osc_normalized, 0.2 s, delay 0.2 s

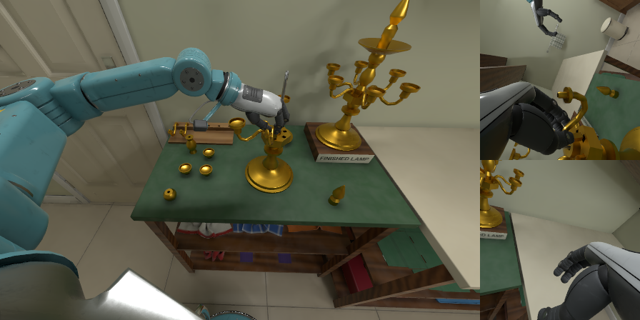R 455 -332 295, 5 12 -99, 91 -41 0, 52, tips 15 13 124, 24 80 125, 6 80 125. L 540 117 224, 46 -21 -86, -16 94 -31, 2, tips 16 -37 124, 24 -54 125, 7 -55 125. Base. Camera 171 34 489, 63 30 -72, 43 -90 0

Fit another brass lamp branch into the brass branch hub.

[0.000, 0.000, 0.000, 0.000, 0.000, 0.000, -0.09, 0.000, 0.000, 0.000, 0.000, 0.000, 0.000, 0.000, 0.000, 0.000, -0.001, 0.007, -0.009, 0.000, 0.000, 0.000, 0.99, 0.000, 0.000, 0.000, 0.000, 0.000, 0.000, 0.000, 0.000, 0.000, 0.000, 0.000, 0.000]
